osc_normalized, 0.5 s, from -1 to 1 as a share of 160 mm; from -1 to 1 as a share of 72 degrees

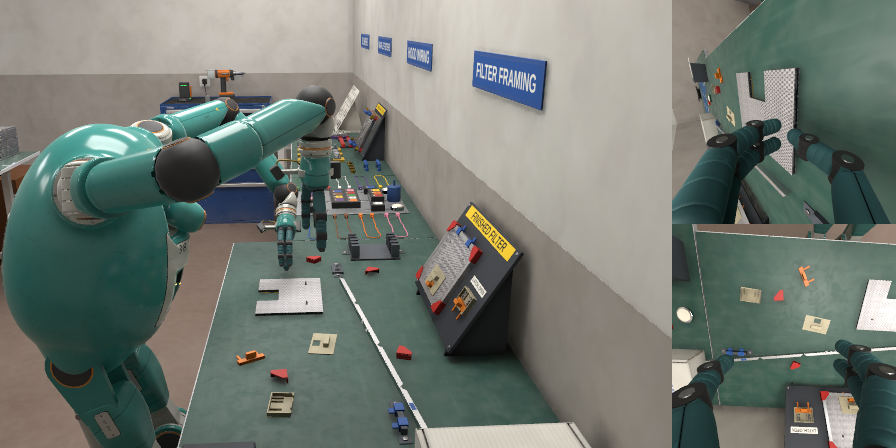R 442 -244 302, 0 0 -100, -11 99 0, 112, tips 0 -65 146, 12 64 147, -12 64 147. L 373 257 47, -1 -76 -65, 5 64 -76, 6, tips 0 12 145, 12 -11 146, -12 -10 146. Base. Camera 409 -1377 676, 6 95 -30, 100 -6 0

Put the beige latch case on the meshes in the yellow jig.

[-0.168, -0.241, -0.570, 0.001, -0.007, 0.395, -0.26, 0.000, 0.064, -0.001, 0.000, -0.125, -0.021, 0.000, -0.125, -0.021, 0.121, 0.063, 0.161, -0.015, -0.218, -0.389, 0.91, 0.000, 0.000, 0.000, 0.000, 0.000, 0.000, 0.000, 0.000, 0.000, 0.000, 0.000, 0.000]
